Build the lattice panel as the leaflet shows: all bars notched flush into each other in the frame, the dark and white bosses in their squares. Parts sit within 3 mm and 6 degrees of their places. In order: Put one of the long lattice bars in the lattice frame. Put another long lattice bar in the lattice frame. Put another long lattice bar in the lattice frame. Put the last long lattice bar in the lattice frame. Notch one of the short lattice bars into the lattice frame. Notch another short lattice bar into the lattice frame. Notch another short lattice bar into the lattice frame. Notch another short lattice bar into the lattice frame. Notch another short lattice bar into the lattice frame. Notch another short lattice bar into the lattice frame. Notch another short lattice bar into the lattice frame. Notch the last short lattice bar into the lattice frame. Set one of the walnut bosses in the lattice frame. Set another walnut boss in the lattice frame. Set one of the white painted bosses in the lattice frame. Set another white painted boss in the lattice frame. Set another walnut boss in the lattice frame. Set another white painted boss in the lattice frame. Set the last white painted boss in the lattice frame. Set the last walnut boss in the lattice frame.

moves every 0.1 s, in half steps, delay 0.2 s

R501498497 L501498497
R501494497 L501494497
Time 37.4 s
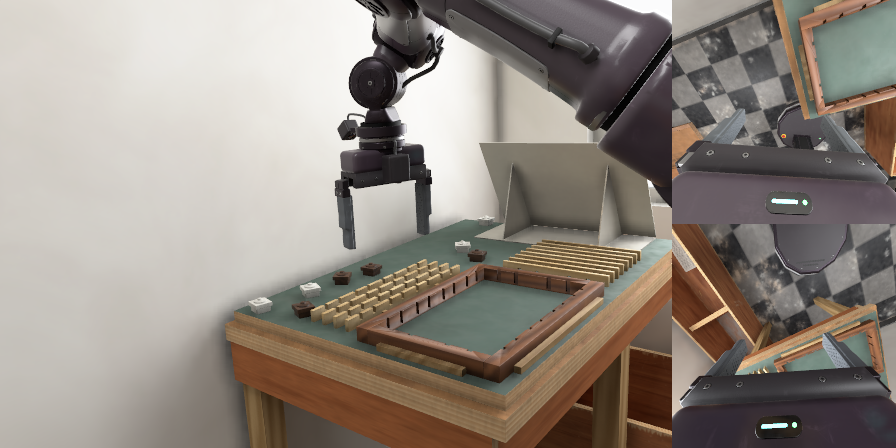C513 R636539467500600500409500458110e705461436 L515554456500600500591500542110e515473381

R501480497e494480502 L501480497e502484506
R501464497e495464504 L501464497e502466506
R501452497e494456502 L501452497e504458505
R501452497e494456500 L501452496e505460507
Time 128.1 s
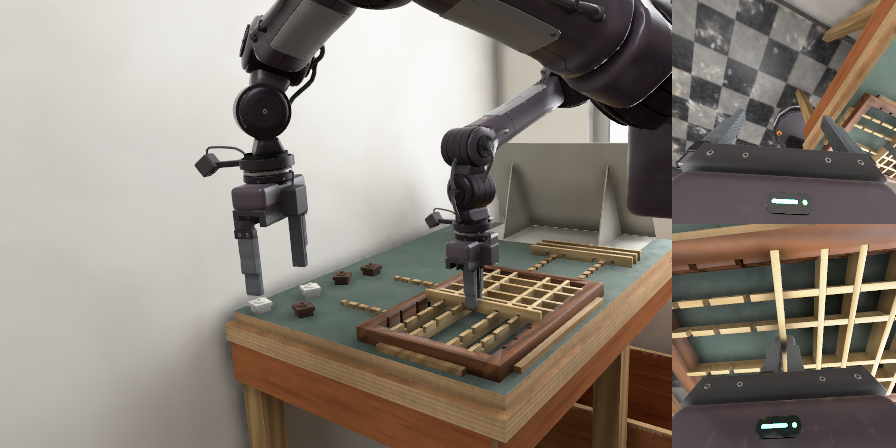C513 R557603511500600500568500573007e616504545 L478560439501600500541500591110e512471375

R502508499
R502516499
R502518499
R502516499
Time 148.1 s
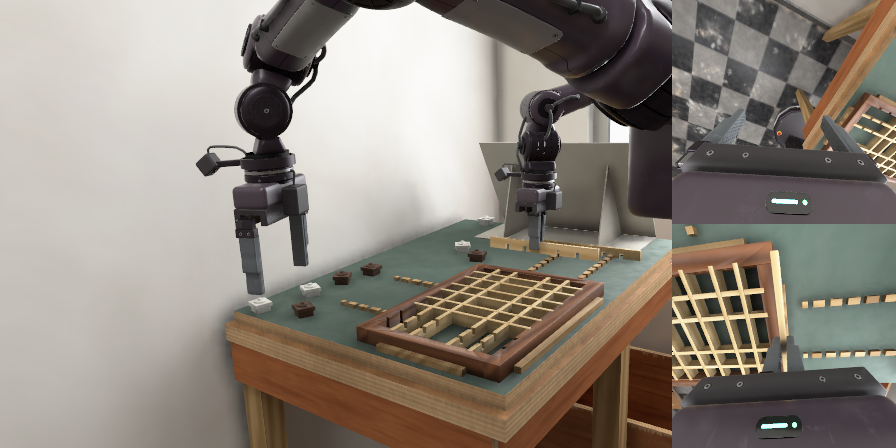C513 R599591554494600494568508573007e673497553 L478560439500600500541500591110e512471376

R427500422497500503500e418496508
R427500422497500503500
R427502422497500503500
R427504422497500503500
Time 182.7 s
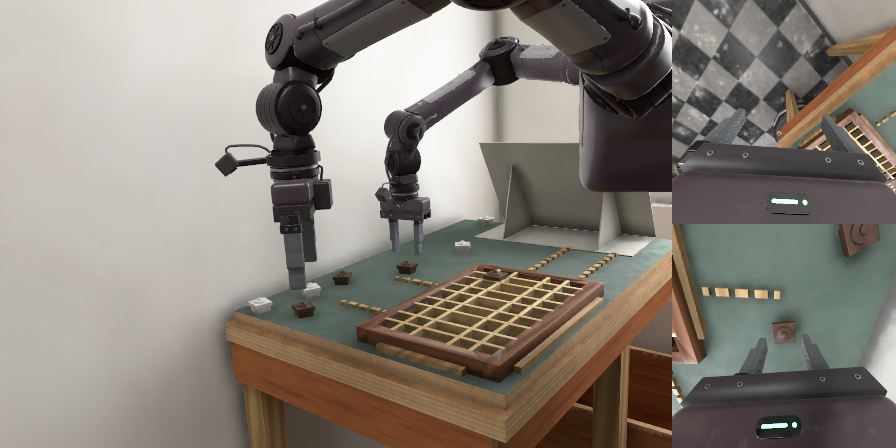C513 R536598591499600500418499558049e600491605 L486560442501600500508500600110e539471394

R503538501
R502542499
R500532500
R502518499500500500500
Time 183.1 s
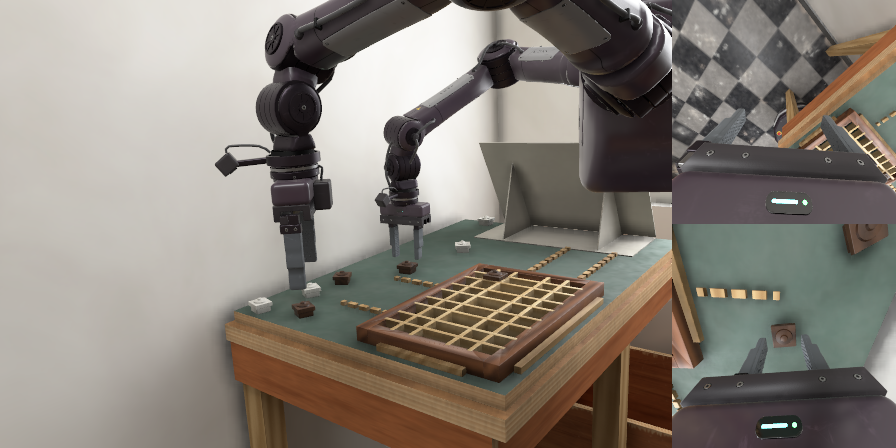C513 R536602591500600500418500558049e599494605 L486560442500600500508500600110e539471394

hold
hold
R503496501500500500460
R503498501500500500460
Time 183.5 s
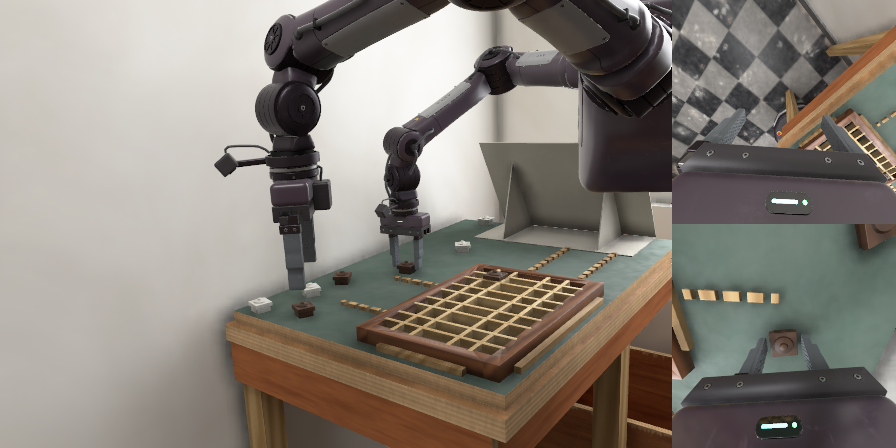C513 R536607591500600500418500558049e598496604 L486560442501600500508500600110e539471394

R502500499500500500460
R502500499
R502498499500500500461
hold
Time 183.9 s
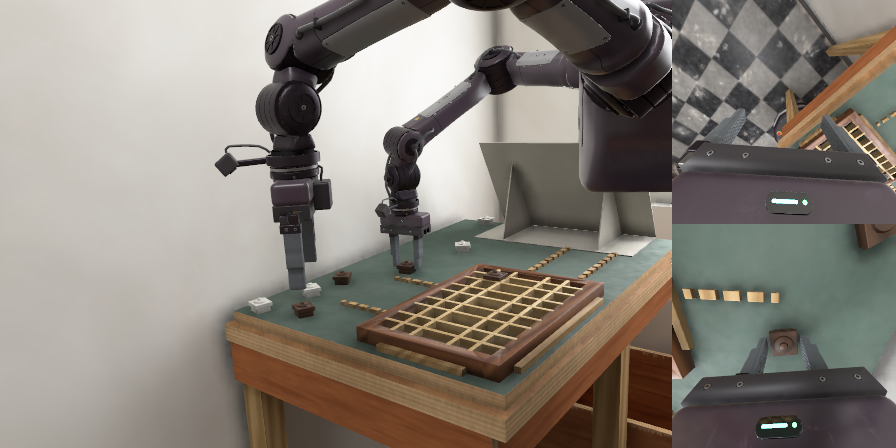C513 R536607591500600500418500558039e598496604 L486560442501600500508500600110e539471394

R503496501
R503488501
R502476499
R502462499
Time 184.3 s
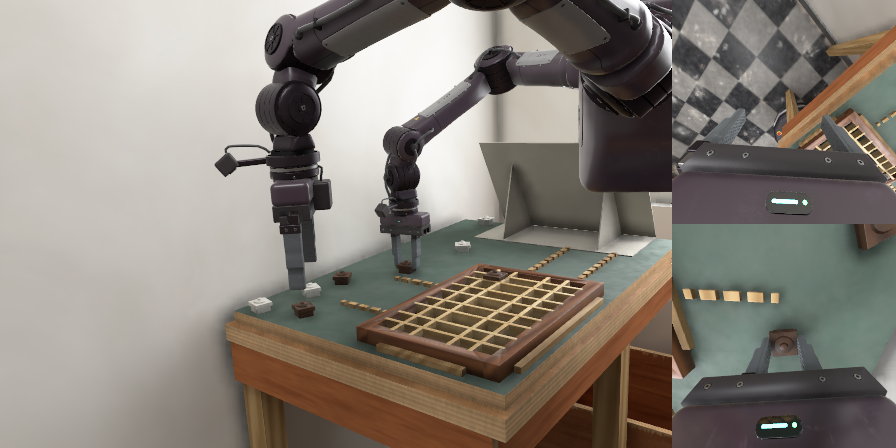C513 R536606591500600500418500558037e597496604 L486560442501600500508500600110e539471394

R505452496
R516448479498502501500
R527450456e514472503
R542460434500504500500
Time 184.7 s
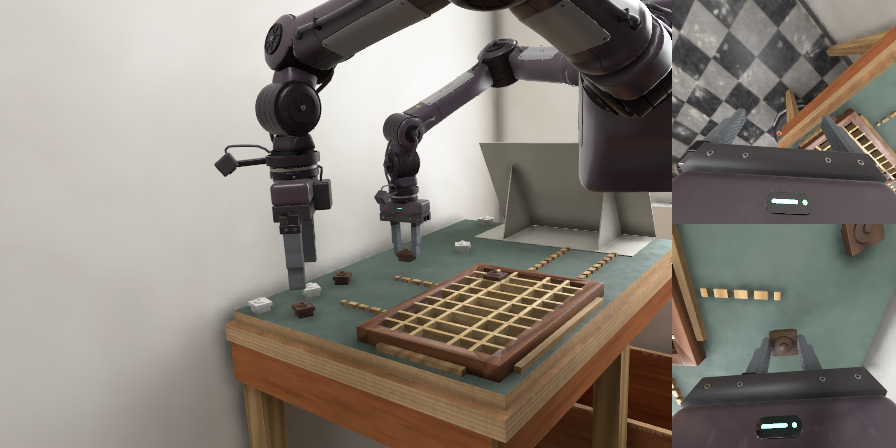C513 R536597590500600500418500558037e600492605 L486560442501600500508500600110e539471394

R553470417
R557480409500504500500
R554486408500504500500
R555492410499504498500
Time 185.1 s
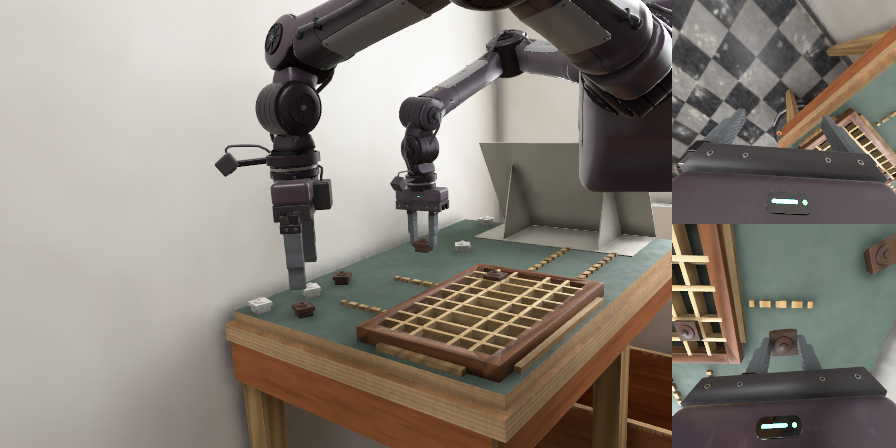C513 R546589574499600500420500560037e604487607 L486560442501600500508500600110e539471394

R556494408499504498500
R556496408499504498500e466498482
R556500408500504500500e457500475
R556504408498504501500e454506472
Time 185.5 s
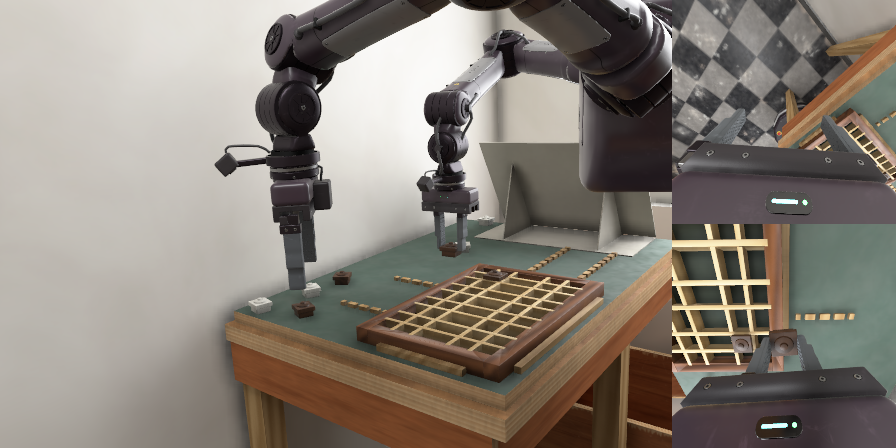C513 R558588554500600500422500563037e602487606 L486560442501600500508500600110e539471394

R557506409498504501500
R555510410500504500500
R557516409499504498500
R554522413500504500500
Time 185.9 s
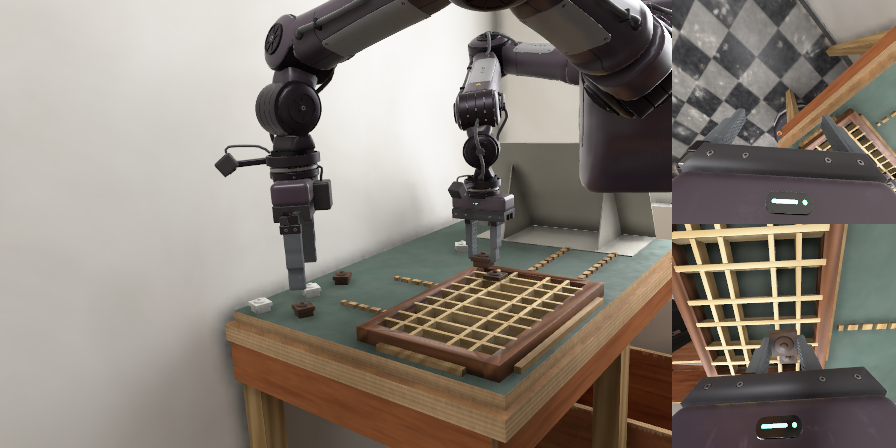C513 R570589534500600500424500565037e591488599 L486560442501600500508500600110e539471394

R550528420498504501500
R537532442498504501500
R523532468
R512520487
